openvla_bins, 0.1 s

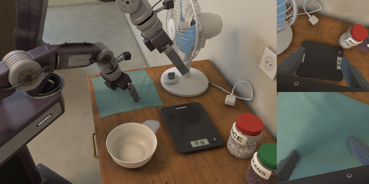R -54 3 1070, 26 49 83, 77 41 -49, 110. L 131 -90 822, 60 63 49, 14 52 -85, 80. Camera 711, 0 -76 -65

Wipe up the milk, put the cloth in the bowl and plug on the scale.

128 128 128 128 128 128 255 128 128 128 128 128 128 185
